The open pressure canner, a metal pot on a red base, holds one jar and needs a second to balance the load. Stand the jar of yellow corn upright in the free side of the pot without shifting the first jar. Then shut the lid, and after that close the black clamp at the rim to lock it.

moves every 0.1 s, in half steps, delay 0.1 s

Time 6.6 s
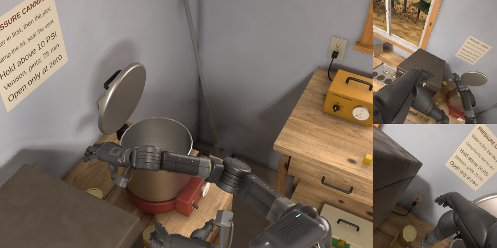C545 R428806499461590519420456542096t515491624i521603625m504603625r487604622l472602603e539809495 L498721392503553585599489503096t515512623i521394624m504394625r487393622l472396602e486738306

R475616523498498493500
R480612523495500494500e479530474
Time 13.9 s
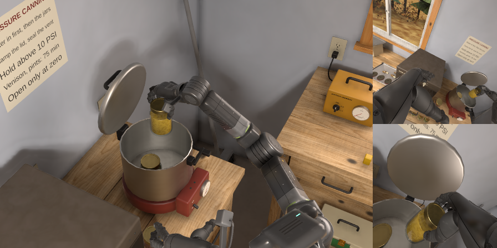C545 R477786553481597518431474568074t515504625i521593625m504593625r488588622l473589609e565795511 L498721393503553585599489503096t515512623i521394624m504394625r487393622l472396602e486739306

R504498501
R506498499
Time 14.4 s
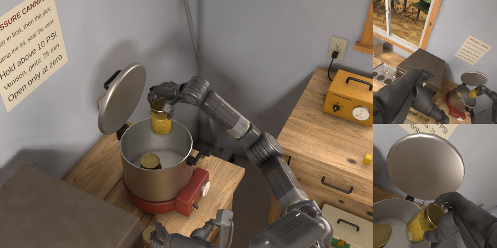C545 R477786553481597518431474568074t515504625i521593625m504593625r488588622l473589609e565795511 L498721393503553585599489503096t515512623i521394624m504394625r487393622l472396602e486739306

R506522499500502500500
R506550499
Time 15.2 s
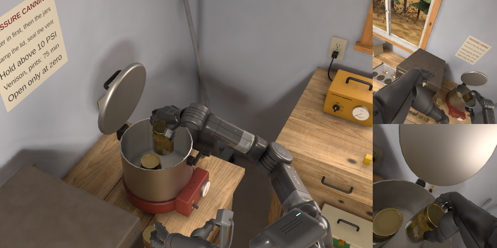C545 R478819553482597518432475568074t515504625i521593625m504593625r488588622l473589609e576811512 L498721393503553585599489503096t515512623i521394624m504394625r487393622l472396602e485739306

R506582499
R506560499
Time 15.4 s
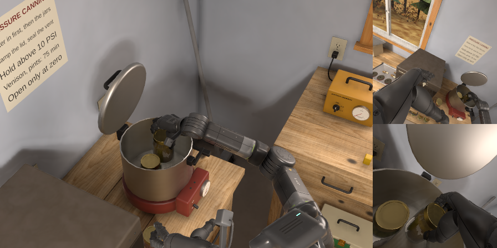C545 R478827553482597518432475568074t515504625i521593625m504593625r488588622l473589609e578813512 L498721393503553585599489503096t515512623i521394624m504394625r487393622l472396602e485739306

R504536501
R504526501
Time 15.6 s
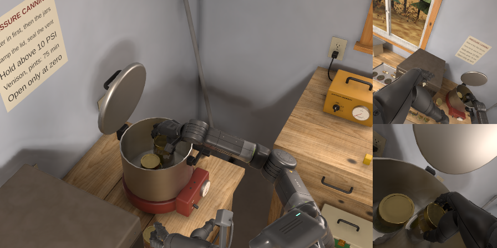C545 R478833553482597518432475568074t515504625i521593625m504593625r488588622l473589609e580817511 L498721393503553585599489503096t515512623i521394624m504394625r487393622l472396602e485739306

R504512501
hold
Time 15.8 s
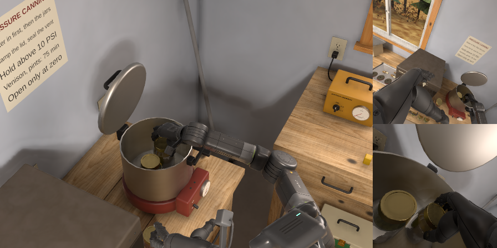C545 R478835553482597518432475568074t515504625i521593625m504593625r488588622l473589609e580818511 L498721393503553585599489503096t515512623i521394624m504394625r487393622l472396602e485739306

hold
Rt503539493i499479500
hold
R504494498
hold
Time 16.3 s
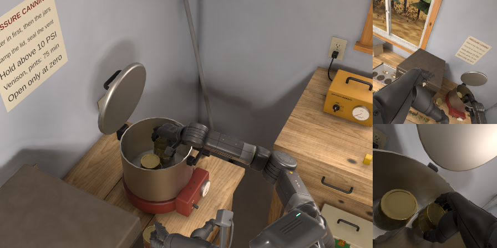C545 R478835553482597518432475569074t515504625i521593625m504593625r488588622l473589609e580818511 L498721393503553585599489503096t515512623i521394624m504394625r487393622l472396602e485739306

hold
hold
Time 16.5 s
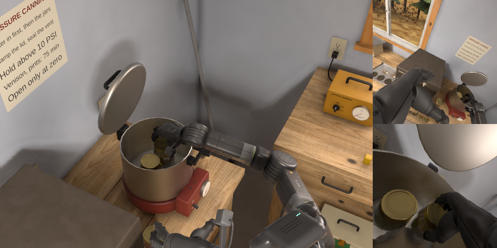C545 R478835553482597518432475568074t516504624i521593625m504593625r488588622l473589609e580818511 L498721393503553585599489503096t515512623i521394624m504394625r487393622l472396602e485739306

R504500501t502530497i499484501m500492500
Rt500510500i500495501m500497500
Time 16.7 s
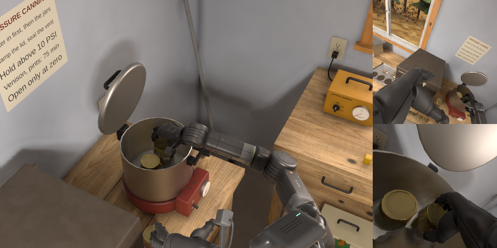C545 R478835553482597518432475568074t516504624i521593625m504593625r488588622l473589609e580818511 L498721393503553585599489503096t515512623i521394624m504394625r487393622l472396602e485739306

Rt500499500i500501500m500501500r500501500
Rt500499500i500501500m500501500r500502500l500501500
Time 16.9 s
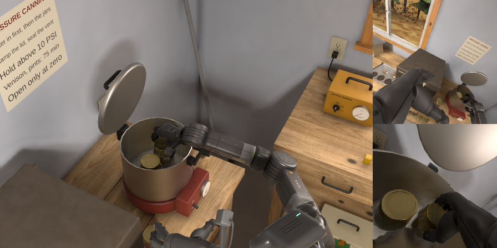C545 R478835553482597518432474568076t516502624i521594625m504593625r488588622l473589609e580818511 L498721393503553585599489503096t515512623i521394624m504394625r487393622l472396602e485739306

Rt500499500i500502500m500502500r500503500l500502499
Rt500499500i500502500m500503500r500503500l500503499
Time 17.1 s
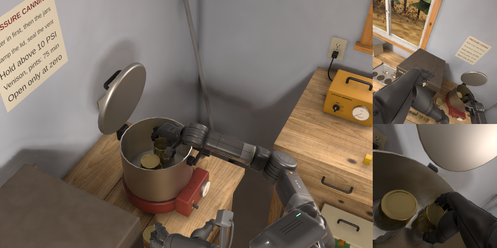C545 R478835553482597518432474568079t516501624i521595625m504594625r488589622l473590609e580818511 L498721392503553585599489503096t515512623i521394624m504394625r487393622l472396602e485739306

Rt500494500i500505500m500506500r500507500l500507497
Ri500505500m500506500r500508500
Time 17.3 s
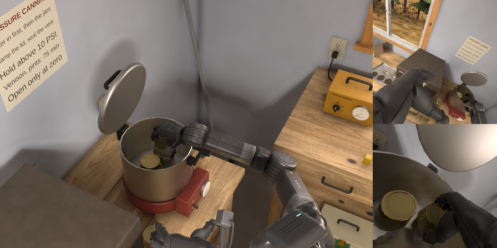C545 R478835553482597518432474568082t516500624i521597625m504596625r488591622l473590609e580818511 L498721392503553585599489503096t515512623i521394624m504394625r487393622l472396602e485739306

Rt499496500i500503500m500502500l499506497
Rt499500500i500498500m500498500
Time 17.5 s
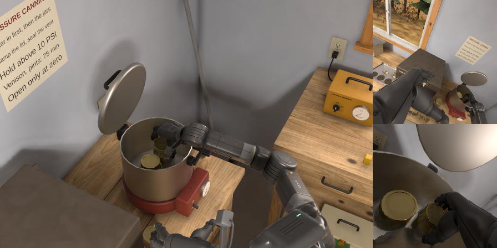C545 R478835553482597518432474568091t516495624i521602625m504601625r488597622l473593608e580818511 L498721392503553585599489503096t515512623i521394624m504394625r487393622l472396602e485739306

R503498500i500496500m500497500l499505498
R503480500
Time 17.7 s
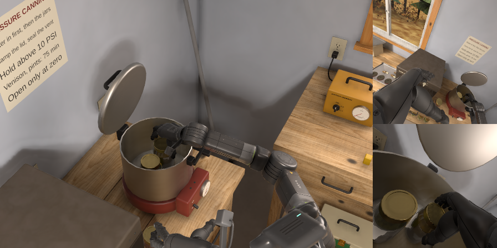C545 R478835553482597518432474568089t515495624i521600625m504599625r488598622l473594607e580818511 L498721392503553585599489503096t515512623i521394624m504394625r487393622l472396602e485739306

R504456501
R504428501
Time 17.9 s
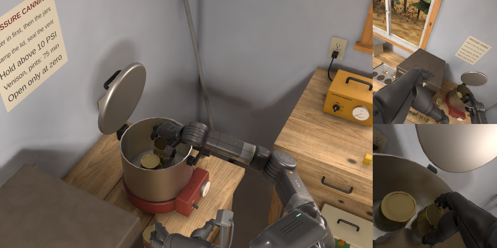C545 R478831553482597518432474568087t515496624i521598625m504598625r488598622l472598606e579816511 L498721393503553585599489503096t515512623i521394624m504394625r487393622l472396602e485739306

R504408501
R501392498500500503500
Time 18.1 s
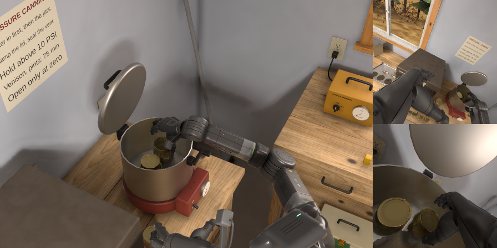C545 R478822553482597518432474569087t515496624i521598625m504598625r488598622l472598606e577813512 L498721393503553585599489503096t515512623i521394624m504394625r487393622l472396602e485739306

R500388497502498504500e453448499
R496390492505496506500
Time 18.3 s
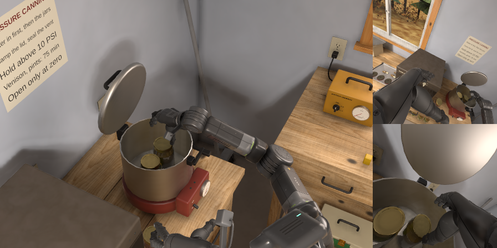C545 R477811553481596519432473568087t515496624i521598625m504598625r488598622l472598606e574808512 L498721392503553585599489503096t515512623i521394624m504394625r487393622l472396602e485739306

R496388489508494509500
R491390486510492513500
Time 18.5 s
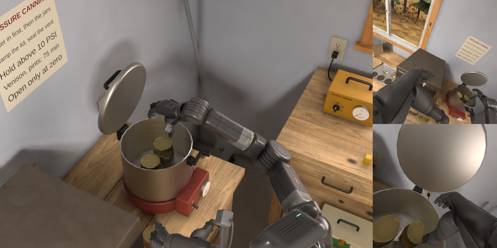C545 R476800552478595521431470566087t515496624i521598625m504598625r488598622l472598606e572804512 L498721392503553585599489503096t515512623i521394624m504394625r487393622l472396602e485739306

R489390484512492514500
R488390483514492515500
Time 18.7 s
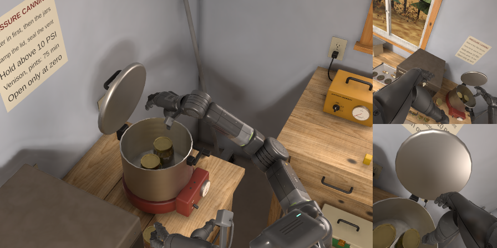C545 R475788550473593524431464563087t515496624i521598625m504598625r488598622l472598606e569800512 L498721392503553585599489503096t515512623i521394624m504394625r487393622l472396602e485739306

R486390482512490517500
R486390482512490517500
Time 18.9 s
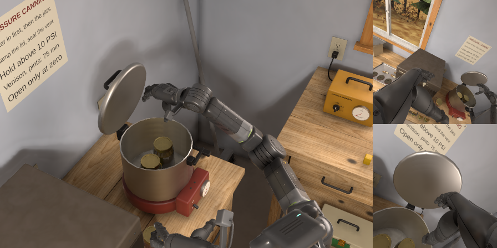C545 R473777548467590527431457559087t515496624i521598625m504598625r488598622l472598606e566796511 L498721392503553585599489503096t515512623i521394624m504394625r487393622l472396602e485739306

R486394482512490517500e459450484
R486394485514492515500e460446480
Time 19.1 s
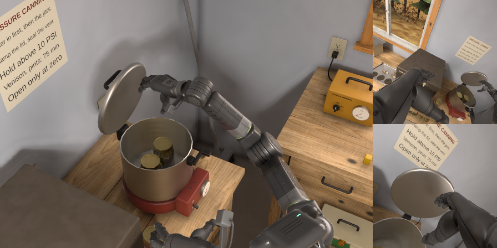C545 R471766547461587530432451554087t515496624i521598625m504598625r488598622l472598606e564792510 L498721392503553585599489503096t515512623i521394624m504394625r487393622l472396602e485739306

R480394487514492515500
R464406498512492514500
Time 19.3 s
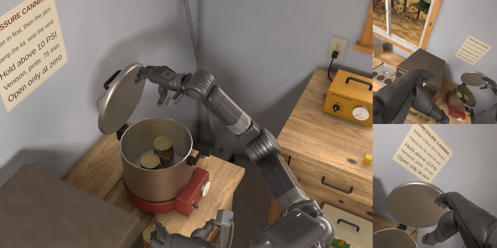C545 R468755545456584532433445550087t515496624i521598625m504598625r488598622l472598606e561786509 L499721392503553585599489503096t515512623i521394624m504394625r487393622l472396602e485739306

R446418512510492513500
R432448526506494509500
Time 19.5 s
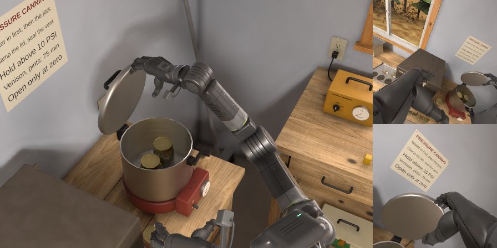C545 R463746546452581534434441546087t515496624i521598625m504598625r488598622l472598606e555780505 L499721392503553585599489503096t515512623i521394624m504394625r487393622l472396602e485739306

R427478537504498505500
R439518534
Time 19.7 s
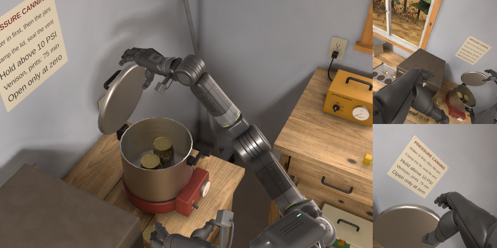C545 R455743549450580534434440545087t515496624i521598625m504598625r488598622l472598606e549774500 L498721392503553585599489503096t515512623i521394624m504394625r487393622l472396602e485739306

R461552525
R484570515
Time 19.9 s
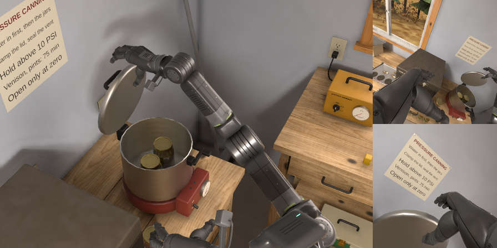C545 R449747552450579534434439544087t515496624i521598625m504598625r488598622l472598606e546774498 L498721392503553585599489503096t515512623i521394624m504394625r487393622l472396602e485739306

R500564510
R506542502
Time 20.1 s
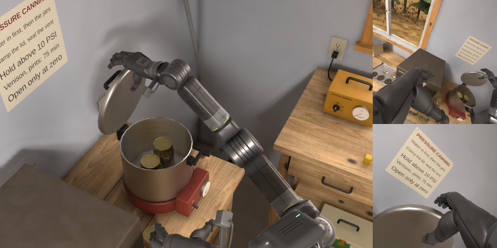C545 R448753553450579535434439544087t515496624i521598625m504598625r488598622l472598606e547780500 L498721393503553585599489503096t515512623i521394624m504394625r487393622l472396602e486738306

hold
hold
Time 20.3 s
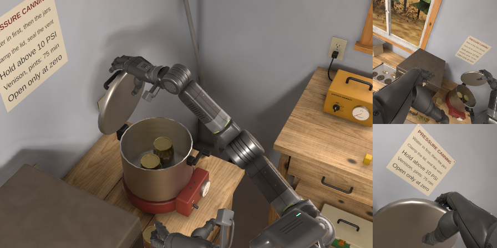C545 R449756553449579535435439545087t515496624i521598625m504598625r488598622l472598606e547782501 L499721393503553585599489503096t515512623i521394624m504394625r487393622l472396602e486738306

hold
R506502499
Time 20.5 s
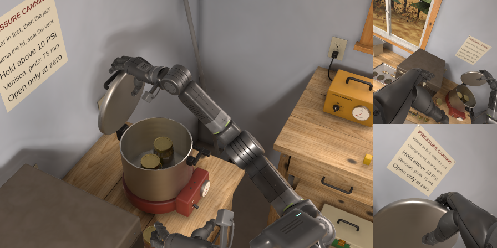C545 R449756553449579535435439545087t515496624i521598625m504598625r488598622l472598606e547782501 L499721392503553585599489503096t515512623i521394624m504394625r487393622l472396602e486739306

R511504498t500497500i500503500m500503500r500503500l500503499
R529510492499498502500t500492499i500508499m500508500r500507500l500506497
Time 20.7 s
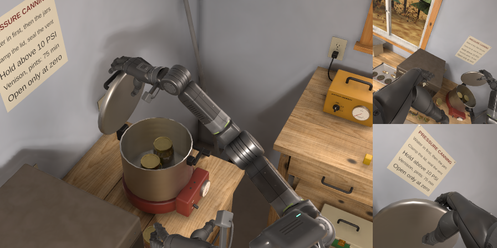C545 R449756552450579535435439544088t515495624i521599625m504599625r488599622l472598605e548782501 L498721392503553585599489503096t515512623i521394624m504394625r487393622l472396602e485739306

R549516479m500508500l500506497e530530523
R565520471500496503500r500505500e545540529 Le487518490
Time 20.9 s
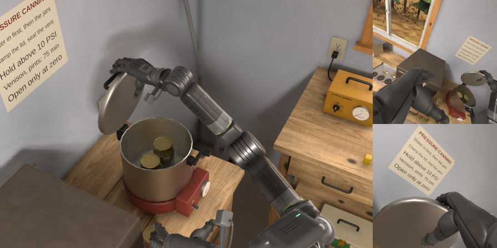C545 R452757551449579534435438544096t515489623i521605624m504605626r487604622l472603603e552786504 L498721393503553585599489503096t515512623i521394624m504394625r487393622l472396602e485739306

R575524464502494501500
R585530461500492500500
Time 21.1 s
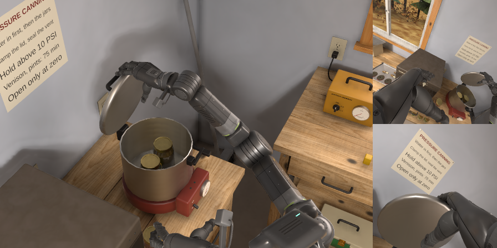C545 R459759547448578534435437542096t515488623i521609623m504606625r487607622l472604602e559791508 L498721393503553585599489503096t515512623i521394624m504394625r487393622l472396602e486739306

R591536459499492502500i500496502
R594544458499492502500i500495502
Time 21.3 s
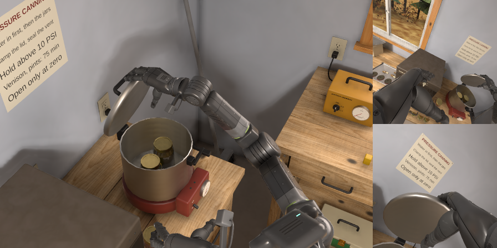C545 R468762543446578533434437540096t515488623i521609623m504606625r487607622l472604602e568796512 L499721392503553585599489503096t515512623i521394624m504394625r487393622l472396602e486739306

R591552459499490502500i500494502
R589560462499490502500i499495502
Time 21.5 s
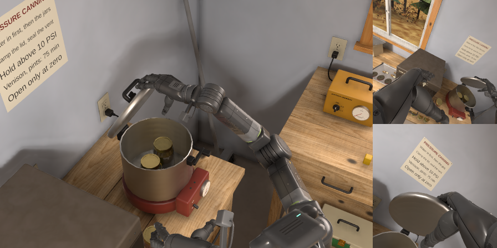C545 R476767538445577532433436538096t515488623i522607624m504606625r487607622l472604602e578801514 L499721392503553585599489503096t515512623i521394624m504394625r487393622l472396602e485739306

R584566466499490502500i499496501
R581574469499490502500e610520498
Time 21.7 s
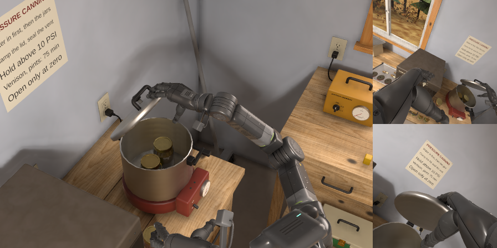C545 R484773534443577530432436536096t515488623i521605624m504606625r487607622l472604602e590805514 L499721393503553585599489503096t515512623i521394624m504394625r487393622l472396602e485739306

R577578471500490503500
R572584474500490503500
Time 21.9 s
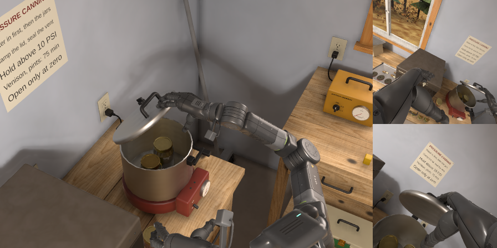C545 R492780531442576529432435534096t515488623i521604624m504606625r487607622l472604602e604805513 L498721393504553585599489503096t515512623i521394624m504394625r487393622l472396602e485739306

R565592477499490502500
R557596481499492502500
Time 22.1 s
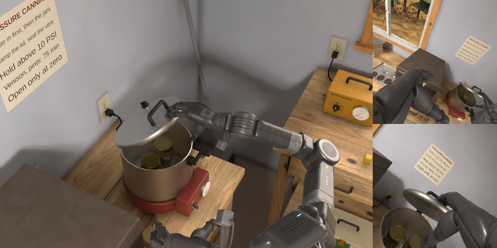C545 R498789528440575527431434531096t515488623i521605624m504606625r487607622l472604602e619801510 L499721393503553585599489503096t515512623i521394624m504394625r487393622l472396602e485739306

R550600483502492501500i500497501
R542602487502490501500i500496501
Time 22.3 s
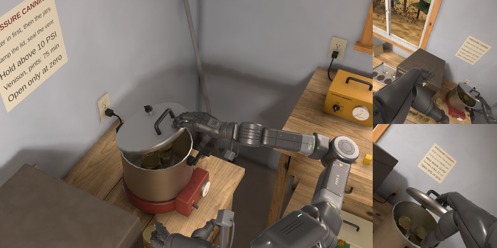C545 R502799526439575526431434529096t515488623i521604624m504606625r487607622l472604602e629791505 L499721392503553585599489503096t515512623i521394624m504394625r487393622l472396602e485739306

R536600489499490502500i500495501
R526584492499492502500i500495501
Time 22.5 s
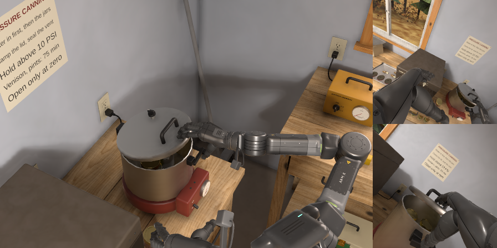C545 R505809525438575524430434526096t515488623i521601625m504606625r487607622l472604602e633786502 L498721392503553585599489503096t515512623i521394624m504394625r487393622l472396602e485739306

R520568497499494502500i500494502
R516554499i500500501
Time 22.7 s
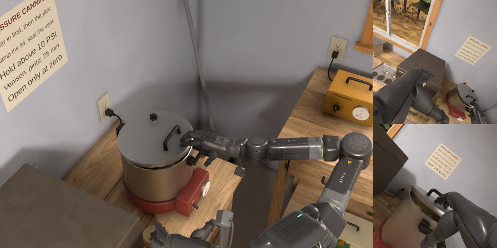C545 R507815525437575522429434525096t515488623i521599626m504606625r487607622l472604602e634787501 L498721393503553585599489503096t515512623i521394624m504394625r487393622l472396602e485739306

R513542500500498500500i500501500
R510526497i500504499
